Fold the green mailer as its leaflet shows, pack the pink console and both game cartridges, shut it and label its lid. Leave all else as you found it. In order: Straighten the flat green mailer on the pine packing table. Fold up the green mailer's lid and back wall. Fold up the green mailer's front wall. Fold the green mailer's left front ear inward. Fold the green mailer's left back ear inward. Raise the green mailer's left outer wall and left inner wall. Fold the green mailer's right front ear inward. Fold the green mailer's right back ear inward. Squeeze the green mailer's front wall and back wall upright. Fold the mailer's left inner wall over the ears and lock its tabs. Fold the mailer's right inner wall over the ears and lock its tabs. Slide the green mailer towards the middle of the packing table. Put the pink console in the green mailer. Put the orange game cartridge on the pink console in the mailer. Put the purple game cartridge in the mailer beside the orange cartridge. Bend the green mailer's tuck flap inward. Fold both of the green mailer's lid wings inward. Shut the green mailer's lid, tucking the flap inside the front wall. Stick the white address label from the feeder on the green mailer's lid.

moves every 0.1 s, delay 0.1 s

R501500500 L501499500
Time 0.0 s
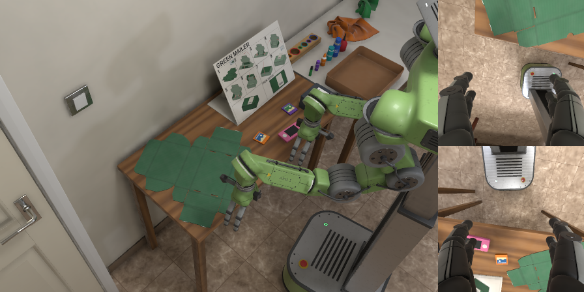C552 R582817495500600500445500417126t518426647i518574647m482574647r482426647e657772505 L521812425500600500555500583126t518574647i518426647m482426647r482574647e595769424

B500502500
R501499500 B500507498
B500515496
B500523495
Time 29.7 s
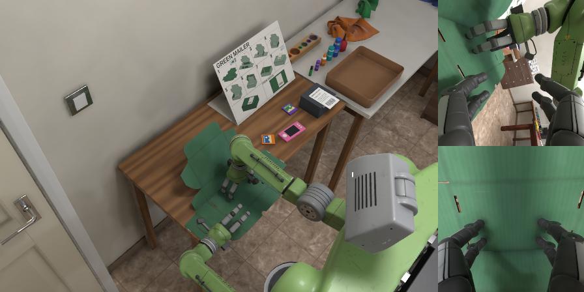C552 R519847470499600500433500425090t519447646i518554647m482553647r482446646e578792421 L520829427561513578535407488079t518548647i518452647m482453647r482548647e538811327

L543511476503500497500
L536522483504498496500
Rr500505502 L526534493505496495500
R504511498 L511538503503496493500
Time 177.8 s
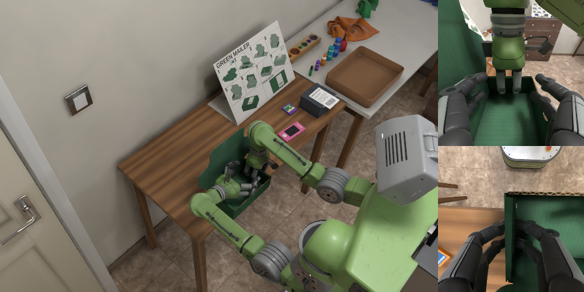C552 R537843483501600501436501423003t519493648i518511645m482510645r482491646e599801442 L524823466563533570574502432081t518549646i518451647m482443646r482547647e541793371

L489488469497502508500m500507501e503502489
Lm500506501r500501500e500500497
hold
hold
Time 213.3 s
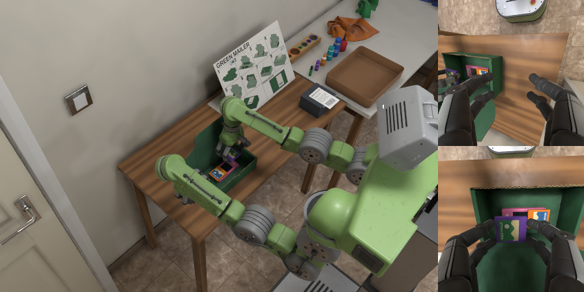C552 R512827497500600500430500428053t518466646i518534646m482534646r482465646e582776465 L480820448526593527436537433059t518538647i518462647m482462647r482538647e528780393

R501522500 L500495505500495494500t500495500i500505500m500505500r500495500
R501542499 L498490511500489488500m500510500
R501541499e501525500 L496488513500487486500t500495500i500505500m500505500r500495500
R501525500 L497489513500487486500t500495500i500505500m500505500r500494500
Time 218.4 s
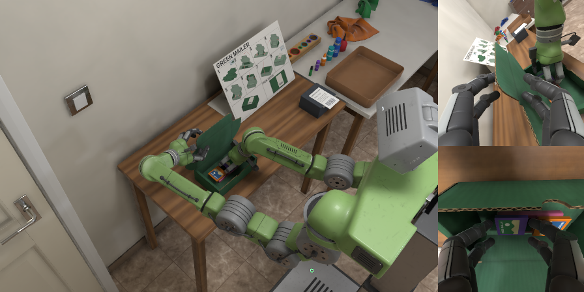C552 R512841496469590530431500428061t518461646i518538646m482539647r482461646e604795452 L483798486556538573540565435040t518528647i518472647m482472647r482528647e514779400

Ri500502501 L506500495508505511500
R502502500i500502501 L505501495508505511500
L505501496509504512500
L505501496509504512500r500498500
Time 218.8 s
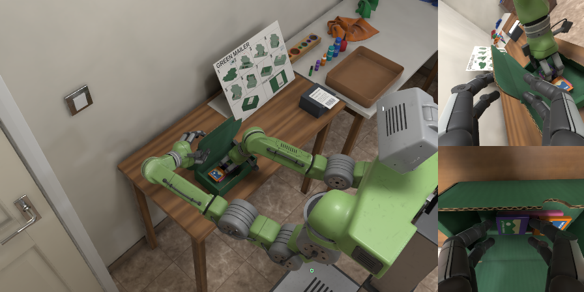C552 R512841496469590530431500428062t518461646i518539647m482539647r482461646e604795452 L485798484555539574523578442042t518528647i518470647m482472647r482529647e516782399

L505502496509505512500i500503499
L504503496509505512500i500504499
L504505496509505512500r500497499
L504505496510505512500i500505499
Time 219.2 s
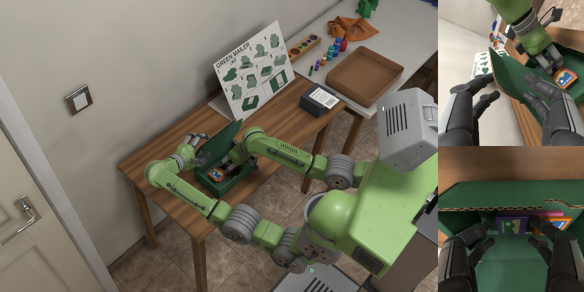C552 R512841496469590530431500428063t518461646i518540647m482539647r482461646e604795452 L486799482553538576506587452043t518528647i518469647m482472647r482529647e519786397

L504506496510505513500i500506499
L503506496510505513500i500507499r500499500
L503507496508503514500i500508499
L503509497506500515500r500501501
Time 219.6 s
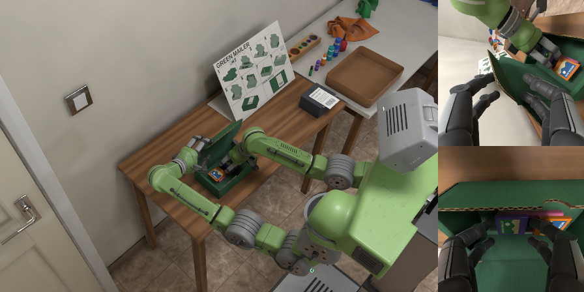C552 R513841496469590530431500428063t518461646i518540647m482539647r482461646e604795452 L488801480552537577487593464043t518528647i518469647m482472647r482525646e521791395

L503511497505498515500i500509499r500503501
L503513497505497515500i500509499r500504501
Ri500500499 L503513499503495514500i500510499r500504501
L502512501501491512500r500503501
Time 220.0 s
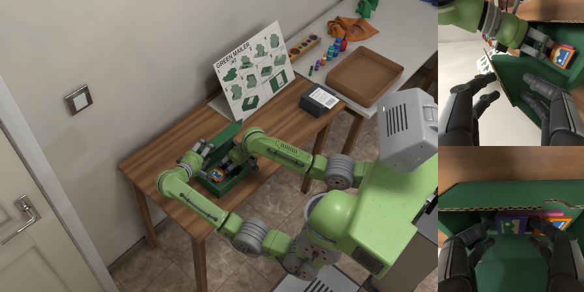C552 R512841496469590530431500428063t518461646i518540647m482539647r482461646e604795452 L488805479541541582469590471043t518528647i518469647m482472647r482527647e527797392

L502511501501488510500i500510498r500502500
L502511501501487509500r500500499
Ri500500501 L502509502500487509500i500508499
L502509502500487509500
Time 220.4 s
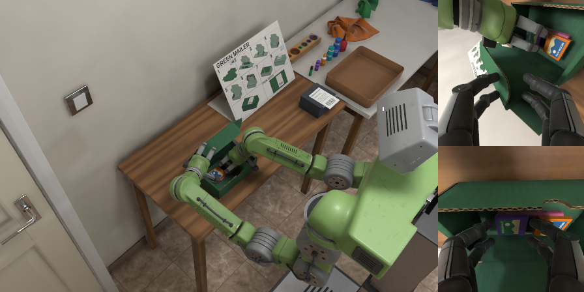C552 R512841496469590530431500428063t518461646i518540646m482539647r482461646e604795452 L488808480521544588461586466038t518528647i518474646m482472647r482528646e537804387

L499506499499492503500i500505500
L494500494496500493500
L489494490493505486500i500504500m500504500
Ri500499501 L487491488492507483500i500504499
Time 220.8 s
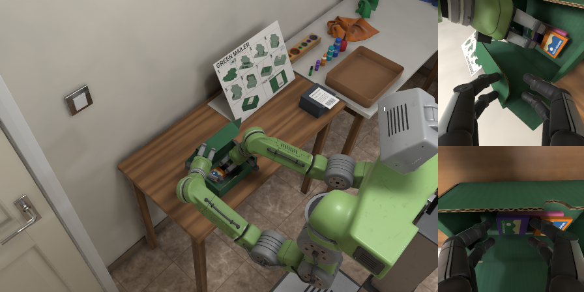C552 R513841496469590530431500428063t518461646i518540646m482539647r482461646e604795452 L487809478516546587465585461037t518528647i518474647m482470647r482528646e540806385

L486489485492507483500
Ri500499501 L484489483492507483500i500503499
L480489480491505483500i500502499m500500499
L475488477490502483500i500501499m500499500
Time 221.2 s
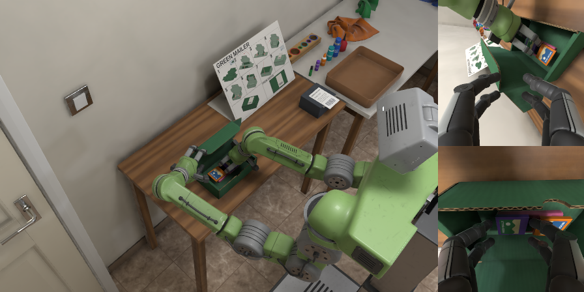C552 R512841496469590529431500428062t518461646i518539647m482539647r482461646e604795452 L481805472536549579482587455036t518528647i518475646m482473647r482528646e527796389

L479490480492500488500i500498500
L490494489496500494500i500496501
Li500496501
L501499501
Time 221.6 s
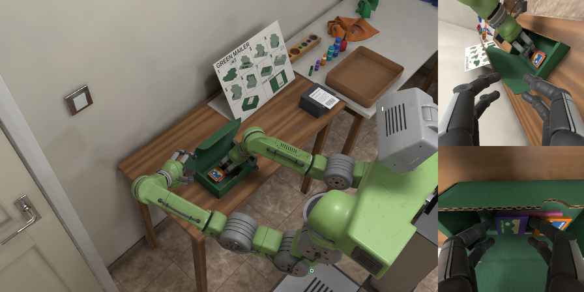C552 R512841496469591529431500428062t518461646i518539647m482539647r482461646e604795452 L474802465545549575495585447038t518528647i518474646m482472647r482528646e516785389

hold
hold
Ri500500499
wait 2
R502500500 L502497500
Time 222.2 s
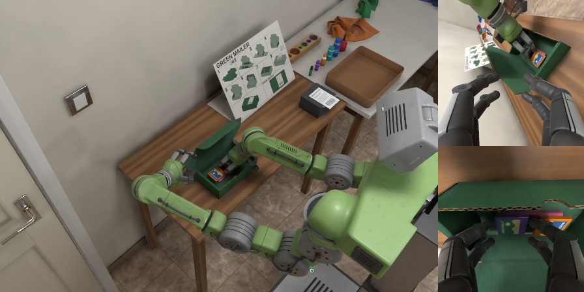C552 R512841496469591529431500428062t518461646i518539646m482539647r482461646e604795452 L474802465544550575495585447039t518528647i518472647m482472647r482528646e516785390

R502495500i500500501e499494500 L502492500e500493500
R501487500e499486501 L502485500e499485501
R501478500e499479501 L501478499e499479501
R502473500e499477501 L502474499e498477501
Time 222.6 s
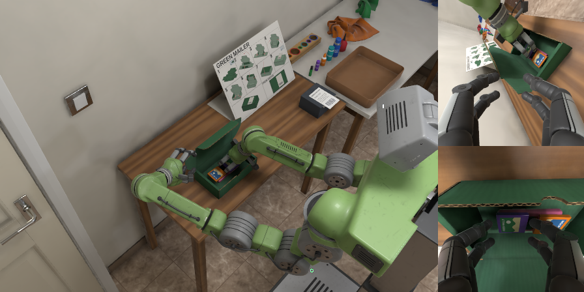C552 R512839496470591529431500428063t518461646i518540647m482539647r482461646e604793452 L474799465544550575495585447039t518528647i518472647m482472647r482528646e516782389

R502473500e499477501 L502474500e499476501
R501476500e498477501 L502476500e499477501
R501477500e499477501 L501476500e499477501
R501476500e499477501 L501476500e499477501
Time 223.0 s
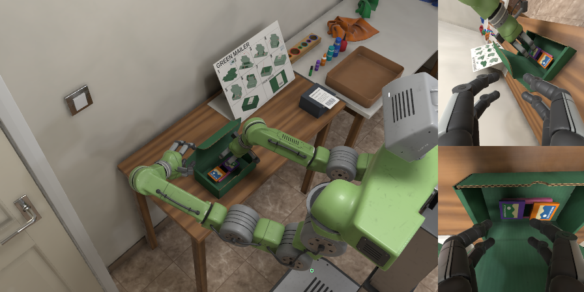C552 R513828496470591530431500428062t518461646i518539647m482539647r482461646e604783452 L474788465544550575495585447039t518528647i518472647m482472647r482528646e516772390

R501477500e499478501 L501477500e499477501
R501478500e499478501 L502478500e499478501
R501478500e499478501 L502478500e499478501
R501479500e499478500 L502479499e499479501
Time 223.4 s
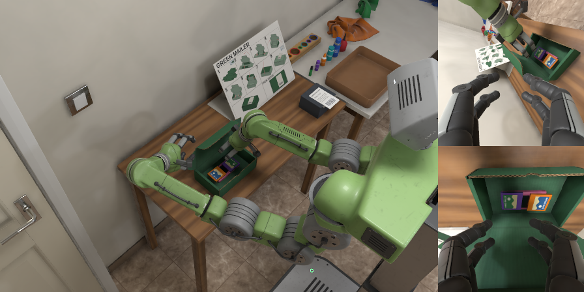C552 R512818496470591529431500428062t518461646i518539647m482539647r482461646e604773452 L474778465544550575495585447039t518528647i518472647m482472647r482528646e516763390

R502483500e500480500 L501482499e499480500
R502490500e500486500 L501489500e499486501
hold
R501499500 L502499500
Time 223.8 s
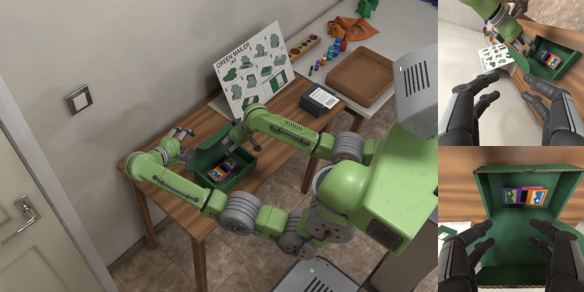C552 R513811496470591530431500428062t518461646i518539647m482539647r482461646e604765452 L474771465544550575495585447039t518528647i518472647m482472647r482528646e516755389

hold
hold
hold
R509498504499492500500t500505500i500495500m500495500r500505500 L501503500502505506500t500496500i500504500m500504500r500496501
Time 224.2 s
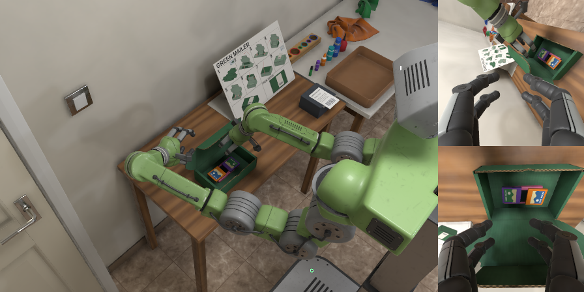C552 R512811496470591529431500428062t518461646i518539647m482539647r482461646e604765452 L474771465544550575495585447039t518528647i518472647m482472647r482528646e516755389

R517498509498484500500t500511500i500489500m500489500r500511500 L499507501505510511500t500495499i500507498m500508498r500494499
R520498512498481500500t500512500i500488500m500488500r500512500 L498509502506513513500t500498500i500502500m500502500r500499500
R519498512498480499500t500507500i500492500m500493500r500507500 L498509502506513513500t500497499i500504499m500504499r500496499
R519498512498480499500t500504499i500493498m500494499r500506499 L498509502506513513500t500492498i500511497m500511497r500489497
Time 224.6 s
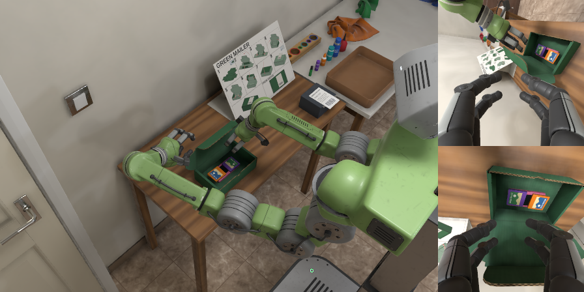C552 R517811499465591522445499416045t518470646i518531647m482530647r482470646e609766453 L473774465547551572478586454031t518524646i518477646m482477646r482524646e514755391

R519499512498481499500t500501500i500498500m500498500r500501500 L498509501505512514500t500498500i500502500m500503500r500498500
R519498512498481499500i500498500m500498500r500501500 L498509501505512514500t500502501i500497501m500497501r500503501
R519498512498481499500t500503500i500495499m500495499r500505499 L498509501506512513500i500493502m500493502r500506502
R519498512498481499500t500500501i500499500m500500501r500499500 L498509501506513513500
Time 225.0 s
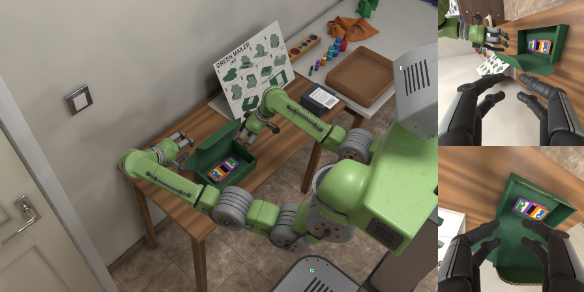C552 R525811504462592508471497404037t518474646i518526646m482526646r482473646e612766456 L471779466550555567454582467024t518521646i518480645m482481646r482520645e511755393

R518498512498481499500t500503499i500495499m500495499r500505499 L498509502506513513500
R516498513498481500500t500501500i500501501m500500501r500500501 L498509502505512513500
R513497514498481501500t500503499i500497500m500496499r500503500 L498509501505512513500
R506495516499481504500t500500501i500501501m500501501r500499501 L498509500506512514500
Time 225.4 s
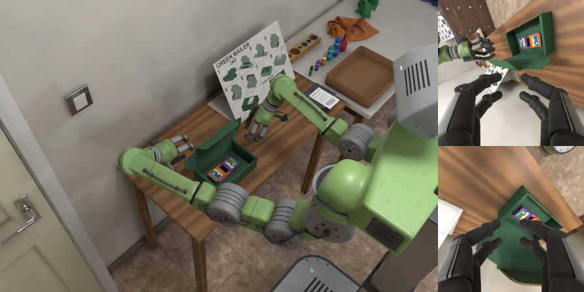C552 R532810509462593495499494400031t518476646i518523646m482523646r482477646e613765461 L470783467551559563434574485031t518523647i518476646m482476646r482524646e508754395

R498494519500482507500i500501500m500501500 L498508501506512514500
R495493521500483509500 L499508501506512513500
R494493522500483509500i500501500 L499509501506513513500
R494493522500483509500 L498509501505513513500
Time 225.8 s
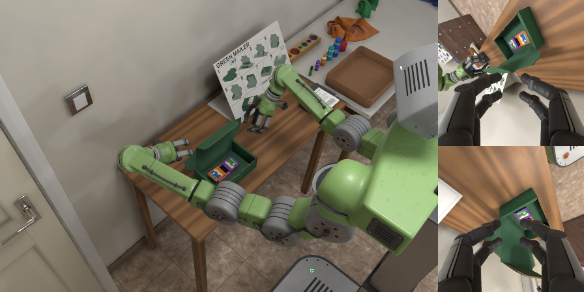C552 R532808516457589483527495404032t518476647i518523646m482523647r482476647e610763470 L468788467550563559420560504031t518523647i518476646m482476646r482524646e507755397

R494493521500483509500 L498509501505512513500
R494493521500483509500 L498509501506512513500
R495492521500483509500 L499509500506512513500
R494492521500483509500 L498508500506512513500
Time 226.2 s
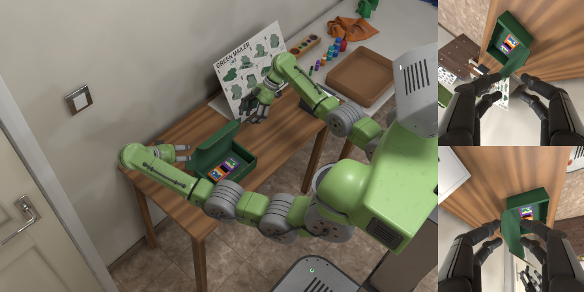C552 R528805526452583471551499414032t518476647i518524646m482524646r482476647e605759482 L467792468549568555413543524031t518523647i518476646m482476646r482524646e506756399

R494493519500484508500 L498509501506513513500
R497495512500490505500 L499509501506513513500
L499509500506512513500
L499508500506512513500
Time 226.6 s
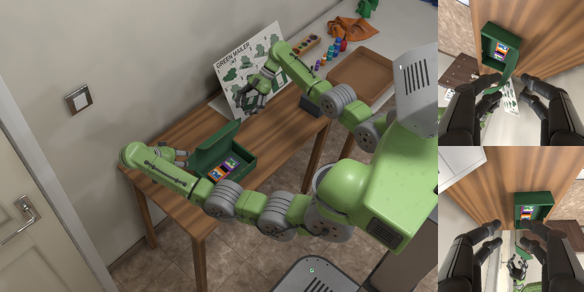C552 R526803533451577459568504427032t518476647i518524646m482524646r482476647e600752494 L466797468545572552413523544031t518523647i518476646m482476646r482524646e506758400

L499508499506513514500
L499509500506513514500
L498509500505511512500
L499505500503507507500
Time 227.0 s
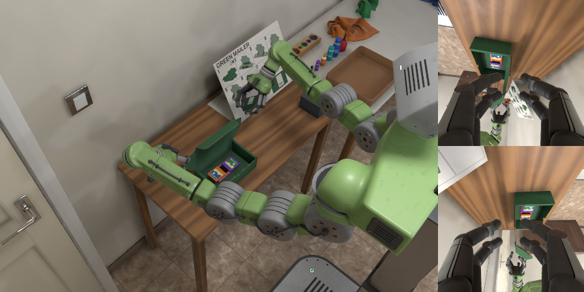C552 R526802533451577460568505427032t518476647i518524646m482524646r482476647e600752494 L464801468540576551420501561031t518523647i518476646m482476646r482524646e508761400

hold
L502499499500500501500
hold
hold
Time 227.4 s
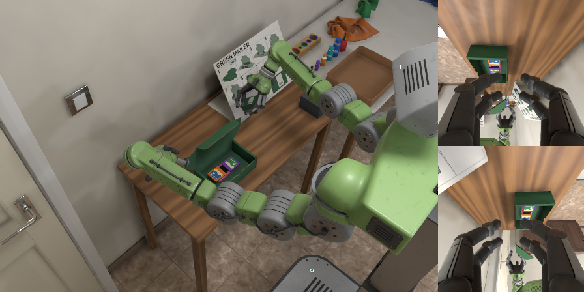C552 R526803533451577460568505427032t518476647i518524646m482524646r482476647e600752494 L464803469538578550425495565031t518523647i518476646m482476646r482524646e508762401

hold
hold
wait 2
L501498499
R501499498 L500498499
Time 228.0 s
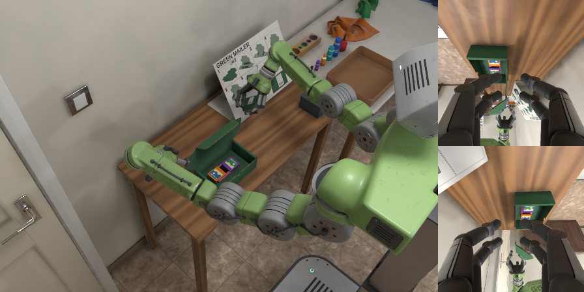C552 R526803533451577460568505427032t518476647i518524646m482524646r482476647e600752494 L464803469538578550424495565031t518523647i518476646m482476646r482524646e508762401

hold
hold
hold
R494516485502500502500t500506500i500495500m500495500r500505500 L513516506502501502500t500495500i500504500m500505500r500496500
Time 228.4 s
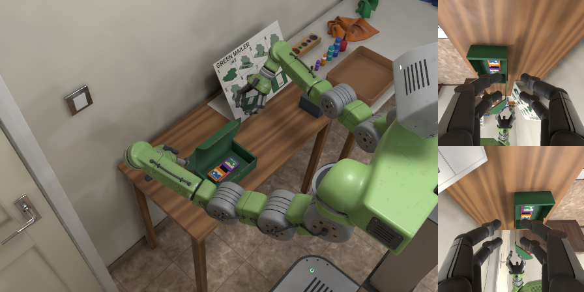C552 R526803533451577460568505427032t518476647i518524646m482524646r482476647e600752494 L463802469538578550424495565031t518523647i518476646m482476646r482524646e508762401

R486532473504501504500 L524533513504501504500
R485536472503501503500t500506500r500505500 L525536515t500495500i500504500r500495500
R486527481t500504500i500495500m500495500r500505500 L518526514t500496500i500504500m500505500r500495500
R492516490t500504499i500495499m500495499r500505499 L510515509i500504500
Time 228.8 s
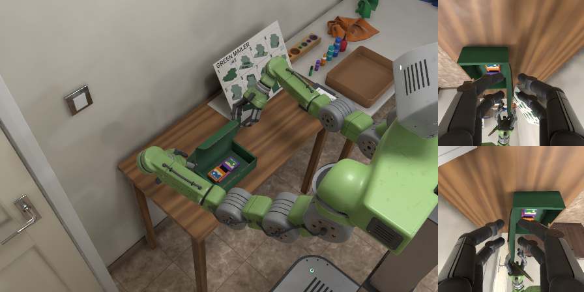C552 R520814524448577463567510427021t518482647i518519646m482519646r482481647e601761486 L471814474536577552425490566022t518518647i518480646m482481646r482519646e514769401

Rt500501500i500499500m500498500r500502500 Lt500496498i500506498m500507498r500494498
Ri500499500m500499500r500501500 Lt500499500i500501500m500501500r500499500
Li500501500
Li500499501r500501501
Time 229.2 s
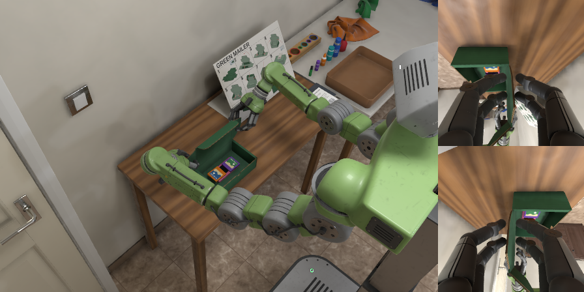C552 R518817523448577463567510427016t518484647i518516646m482516646r482484646e600763485 L472817476536577552425490566014t518515646i518484646m482486646r482515646e516771401

R501499499 Li500500501
Rt500506500i500496500m500496500r500505500 Lt500495500i500504500m500504500r500496500
Li500504500
Rt500506500i500496500m500496500r500505500 Lt500495500i500505500m500505500r500495500
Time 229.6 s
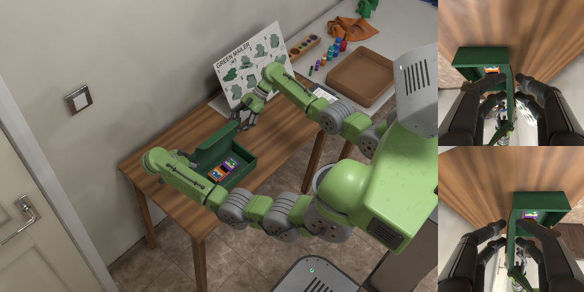C552 R519817523448577463567510427012t518487647i518515646m482514646r482486647e600763485 L473817476536577552425490566012t518513646i518485646m482486646r482514646e516771401

Rt500506500i500496500m500495500r500505500 Lt500495500i500504500m500505500r500496500
Rt500506499i500496500r500505500 Lt500495500i500504500m500505500r500496500
Rt500501499i500496500m500495500r500505500 Lt500495500i500505500m500505500r500495500
Ri500495500m500495500r500505500 Lt500499500i500505500m500502500r500495500
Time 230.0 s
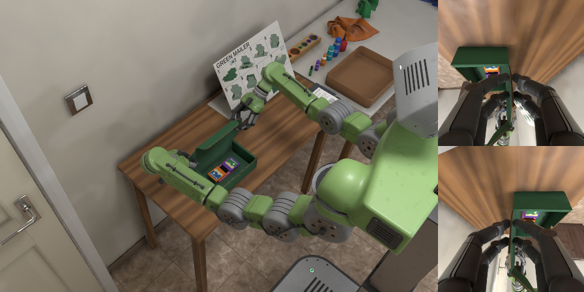C552 R518817523448577463567510427001t518493647i518510647m482509647r482491647e600763485 L472817476536577552425490566001t518508647i518490646m482491647r482510646e516771401

Rt500501500i500499500m500499500r500501500 Lt500501500i500500499m500500499r500495500
Rt500509497i500491496m500492496r500510495 Lt500495498i500506497m500507497r500495497
Rt500516493i500483491m500482490r500520489 Lt500487494i500515492m500517492r500485492
Rt500519490i500476486m500475486r500526485 Lt500482490i500525487m500526486r500477486
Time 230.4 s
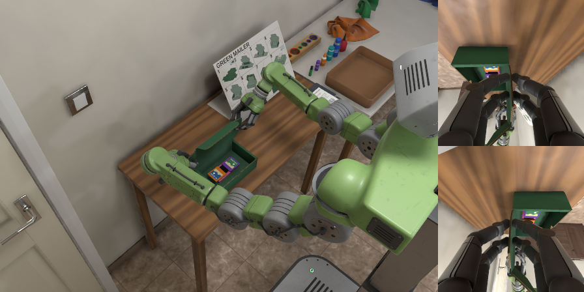C552 R519817523448577463567510427000t518494647i518508647m482508646r482493647e600763485 L472817476536577552425490566000t518507647i518491646m482491647r482507646e516771401

Ri500476486m500476486 Lt500482490i500526486m500527485r500476486
Rr500524486 Li500525486
Lm500525486
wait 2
R502499498498508499500 L502499498499492498500
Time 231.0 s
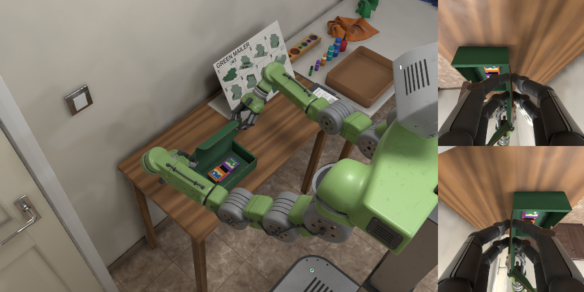C552 R518817523448577463567510427000t518495646i518508646m482507646r482494646e600763485 L473817476536577552425490566000t518505646i518492646m482493646r482506646e516771401

R503498497496515497500 L504499498497485496500
R503498495495518495500 L505498497495482495500
R503498495494518495500 L505498497495481495500
R502498495495519496500 L505499498496481495500
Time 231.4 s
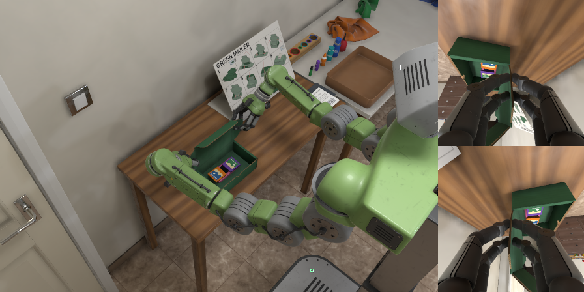C552 R519817522445578470551502414000t518495646i518508646m482507646r482494646e602765481 L473817475529579555413498549000t518506646i518493646m482493646r482506646e520774399

R501499495495519496500 L505499499496481495500
R500498495496519496500 L505498499496481495500
R501498494497519497500 L506498500497481497500
R501498492499519498500 L508498499498481499500
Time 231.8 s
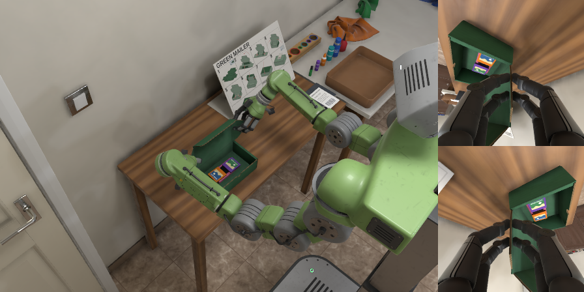C552 R519817520443580481525494403000t518495646i518507646m482508646r482495646e606767475 L475817475518580557403506523000t518506646i518493646m482493646r482506646e526779397

R501498492500520499500 L509498499499480500500
R501498492500520499500 L509499499499480501500
R501499491501520499500 L509499500499480501500
R500499492501520499500 L508499501500481501500i500524487m500526485r500478487
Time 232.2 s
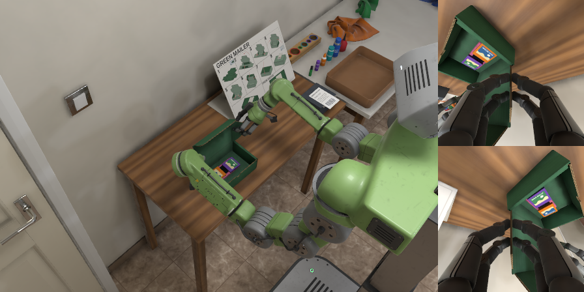C552 R520816518442581497496494400000t518495646i518508646m482508646r482495646e610771466 L477816475501582557400505494000t518506646i518493646m482493646r482506646e535784393

R499499492501520499500 L508499502500481501500
R498499492501519499500 L508499502499480501500
R498499492501519500500 L508499502499480501500
R497498492501520500500 L508499502500480502500
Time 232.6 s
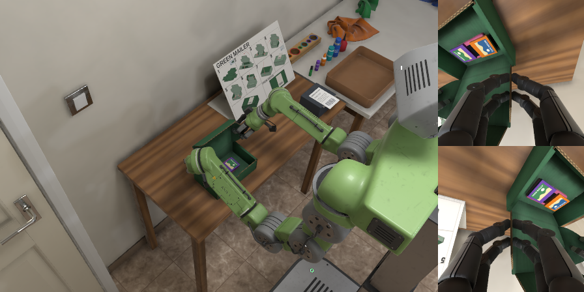C552 R519816515445582515468496405000t518495646i518508646m482508646r482495646e613773459 L480816475483583554406503466000t518506646i518493646m482493646r482506646e543788391

R497499492502520500500 L508499503500481502500
R498500492502520500500 L508500503500481502500
R498500492502519501500 L508500503501480502500
R497500492503519501500 L509501503502480503500
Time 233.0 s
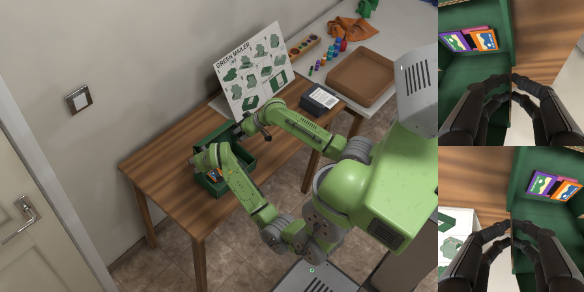C552 R518816513452582533442498419000t518495646i518508646m482508646r482495646e614773454 L482816476466582546420501440000t518506646i518493646m482493646r482506646e549789391

R497500492504519502500 L509501502502482504500
R501503491506514506500 L509503498506487507500
R506505490510507511500 L510506494511493510500
R509508489513503513500 L511508491513497513500
